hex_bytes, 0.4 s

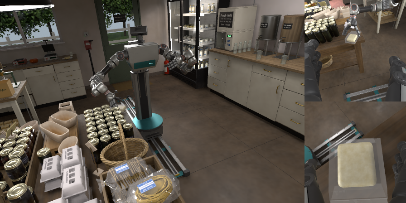R -364 778 1554, 61 79 -11, -18 0 -98, 126, tips 0 -83 141, 23 81 143, 0 81 143, -23 81 143. L 105 490 1727, -91 35 -23, -16 22 96, 126, tips 0 76 145, 23 -74 147, 0 -74 147, -23 -74 147. Base. Camera 830, -3 44 90, 100 8 0

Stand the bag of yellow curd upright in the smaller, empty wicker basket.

7CC8078BC800800800000800800800800800800800800800800800800800800800800800800000800800800800800800800800800800800800800800800
